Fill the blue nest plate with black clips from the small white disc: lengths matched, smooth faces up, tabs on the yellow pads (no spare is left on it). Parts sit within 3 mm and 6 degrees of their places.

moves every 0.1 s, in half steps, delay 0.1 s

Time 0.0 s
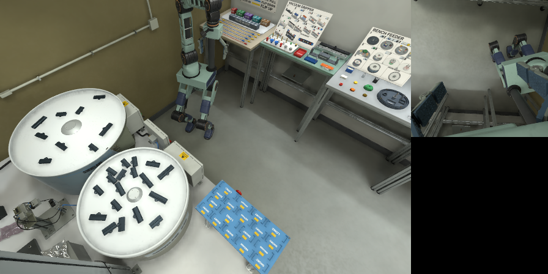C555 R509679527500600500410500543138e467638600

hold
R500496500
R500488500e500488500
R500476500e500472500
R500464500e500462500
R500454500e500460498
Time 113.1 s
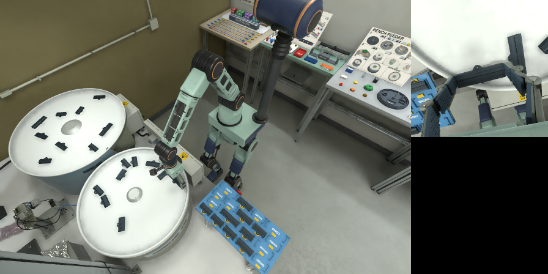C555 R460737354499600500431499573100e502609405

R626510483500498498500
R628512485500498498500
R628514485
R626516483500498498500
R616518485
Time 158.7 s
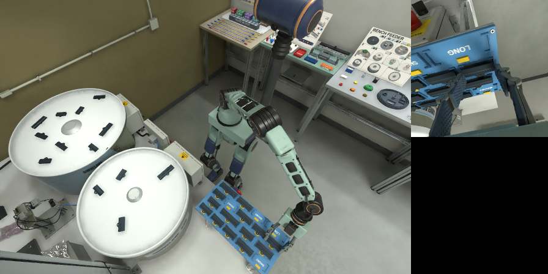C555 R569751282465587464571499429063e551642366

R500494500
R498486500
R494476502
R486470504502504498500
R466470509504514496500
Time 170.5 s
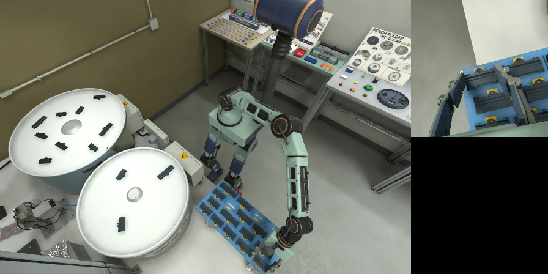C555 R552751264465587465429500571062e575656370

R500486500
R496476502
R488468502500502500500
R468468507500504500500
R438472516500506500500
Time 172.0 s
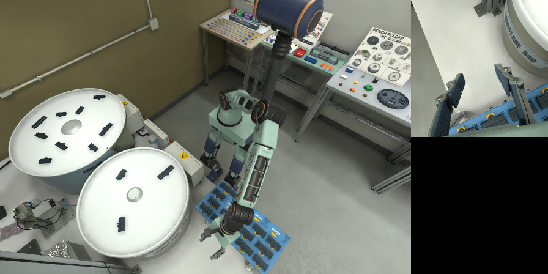C555 R493737279460588475446499584067e551637370

R381490531500514498500
R381492531502514498500
R377492531502514498500
R377494529502514498500
R379494529500512498500
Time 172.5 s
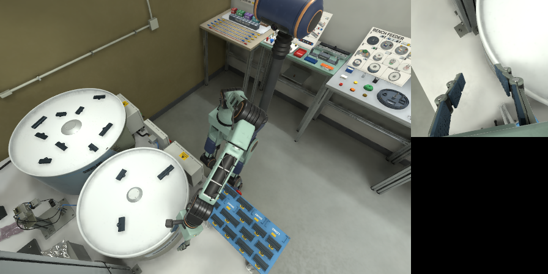C555 R460735288460590481457500590067e532636368

R379496531500512500500
R377496531500514500500
R377498531500514498500
R379498529500512498500
R379498531500512498500
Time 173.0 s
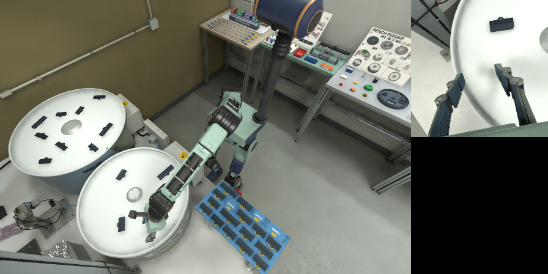C555 R423734297460591488470499595067e506644366

R385502529500512500500
R401504524500510500500
R420504520498510500500
R434506516498508500500
R452508511500504500500
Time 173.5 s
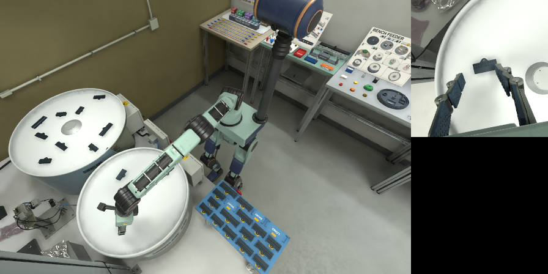C555 R398734303460591492479500598067e490655368

R470512507500502500500
R484508502
hold
hold
R502500500
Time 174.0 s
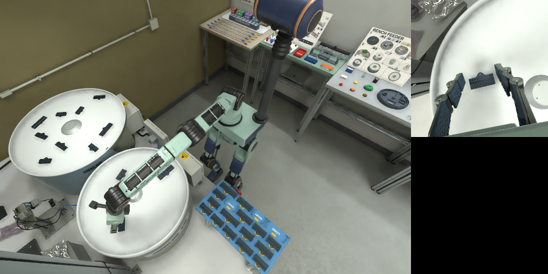C555 R391736305461592493482500598067e482662370

hold
hold
R504516500500500500508
R508530500
R510536500
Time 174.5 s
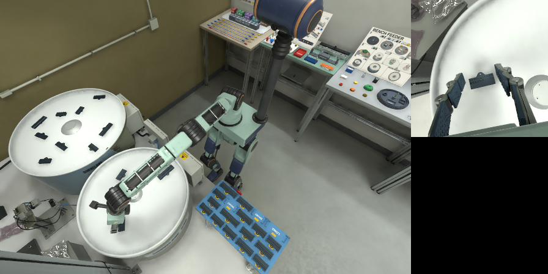C555 R391737305460591493481500598067e483662370

R508532498
R506526500
R502520500
R500514500
R500508500
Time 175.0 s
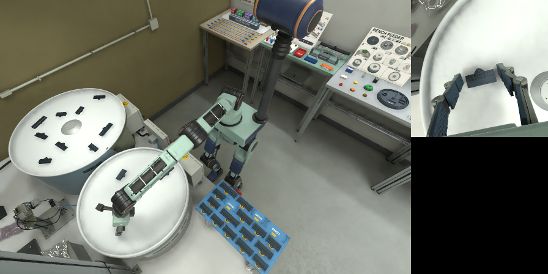C555 R393745305460591493481500598075e484663368

R500504500
hold
hold
R500500500502500500484
hold
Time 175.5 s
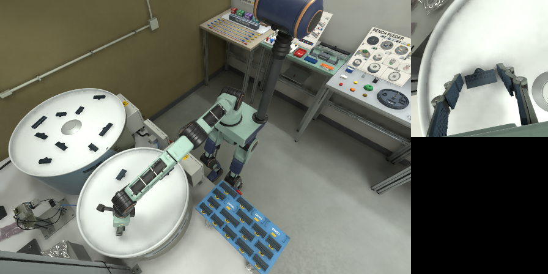C555 R393746305460592493481500598074e484664368

hold
R500500500
hold
R500500500500500500494
R500496500
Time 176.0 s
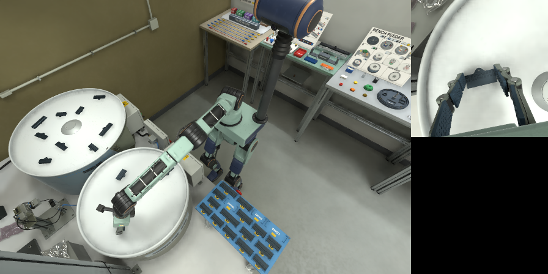C555 R393746305460592493481499598062e484665368

R500486500
R502474500
R504464502500502500500
R518458508500508500500
R542458519500518500500e554446493
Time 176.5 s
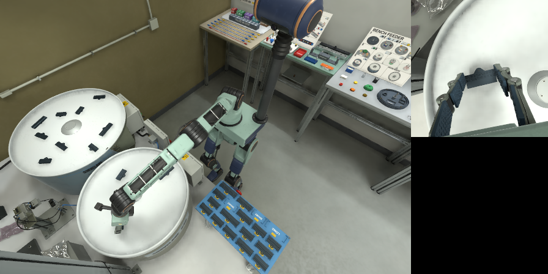C555 R393740305460591494483499598062e485662368

R571464532500528500500e584436484
R595478544500538500500e598436486
R605494549502544500500e602448487
R609506551502544500500
R601516548502540500500
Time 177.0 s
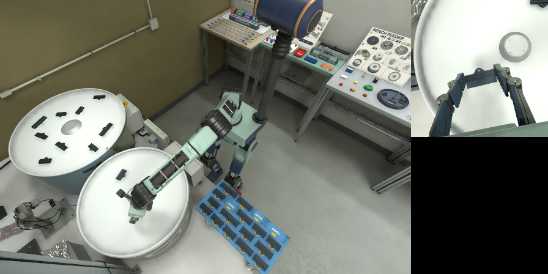C555 R416734315459591504513501599062e507645366

R589524542502538498500
R569528532504530498500
R551532525504522500500
R532528517502514500500
R518524508
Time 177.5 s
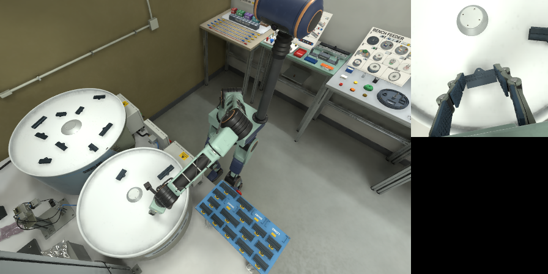C555 R435741325462591516540500592062e524642364

R506516502500502498500
R502508502
hold
hold
hold
R500502500
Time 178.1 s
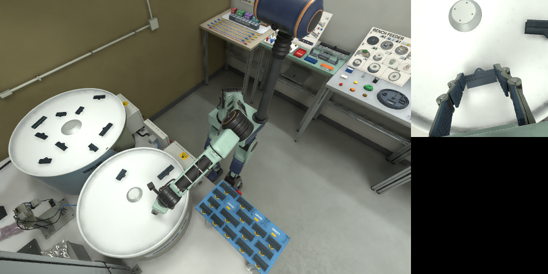C555 R437744325464592517541500591062e525643363

R500506500
R500510500
R500510500
R500510500
R500510500
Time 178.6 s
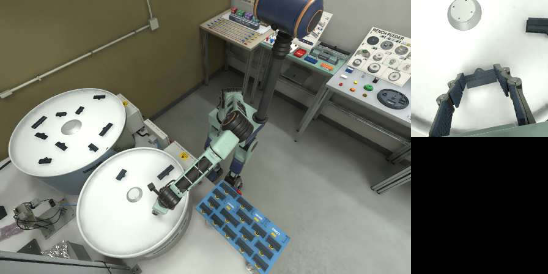C555 R437746325464592517541499591062e525644363

R500512500
R500500500
hold
hold
hold
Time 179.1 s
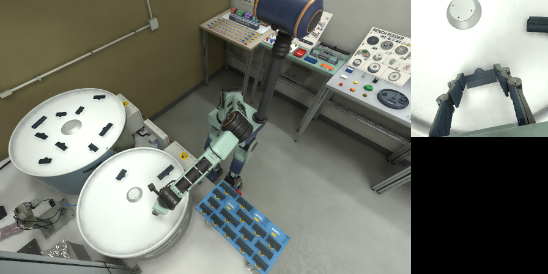C555 R437746325464592517541500591062e525644363

hold
hold
R500500500500500500514
R500500500500500500511
hold
hold
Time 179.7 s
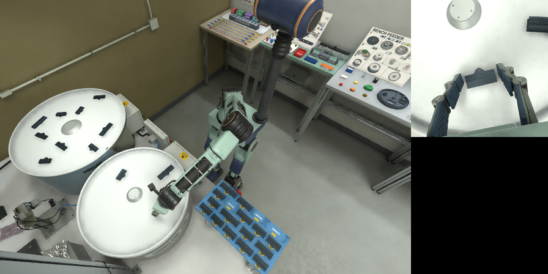C555 R437746325464592517541499591073e525644363

hold
R500492500
R500484500
R498472500498500498500
R498464500498500496500
R494466504494502486500
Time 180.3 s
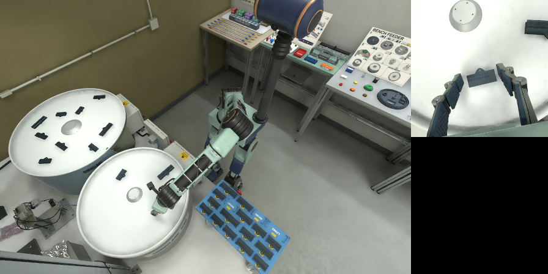C555 R437742325464592516541500591073e525642364

R492476504487502472500
R486482506483500460500
R484486506481500454500
R484488506479500453500
R484492504477500453500
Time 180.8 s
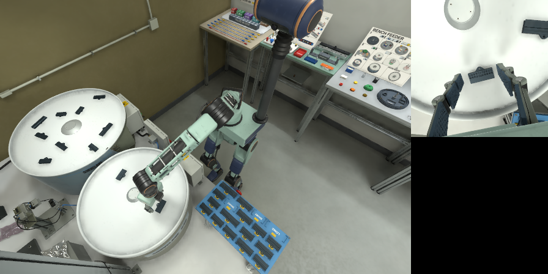C555 R434736327498600502542499591073e502635373

R484496506477502451500
R484500506477502451500
R484502506477500451500
R484502506477500451500
R484506506479500457500
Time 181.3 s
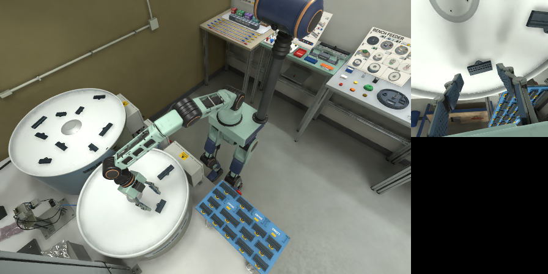C555 R429735329541589482542499591073e474648383

R486508504481502462500
R490512504483502468500
R492514504487500474500
R496516502492500482500
R498516502494500488500
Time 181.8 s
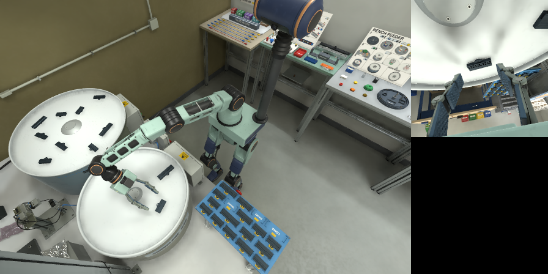C555 R426737330562574472541500591073e460665390

R500510500
hold
hold
R520512492500500500505
R538522483
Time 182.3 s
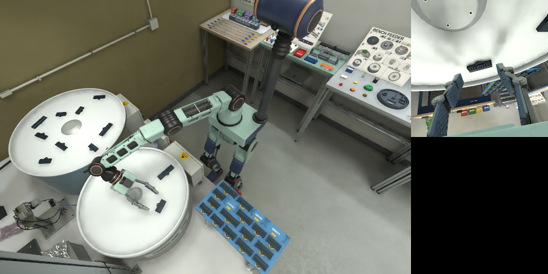C555 R427739330564571470542500591074e457672392

R542524483
R532520489500500500497
R516518496
R504514498
R500510498
